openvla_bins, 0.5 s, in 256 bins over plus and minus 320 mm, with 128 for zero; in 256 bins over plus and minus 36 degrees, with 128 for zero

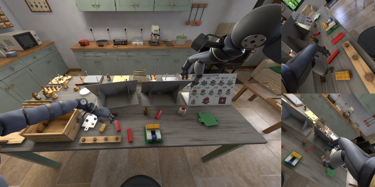R 203 -57 395, 0 73 68, -14 -68 72, 43, tips 15 18 124, 24 76 125, 6 75 125, -10 41 66, -21 39 59. L -243 202 675, 0 73 68, -99 7 -7, 42, tips 15 -18 124, 24 -76 126, 7 -75 125, -10 -40 66, -22 -39 60. Base. Head 0 43. Camera 710, 0 -73 -68

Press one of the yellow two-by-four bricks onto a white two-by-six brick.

128 128 128 128 128 128 115 128 128 128 128 128 128 128 128 128 128 128 128 128 128 128 110 139 139 128 168 165 113 128 128 128 128 128 128 128 128 128 128 128 128 128 128 128 128 128 128 128 128
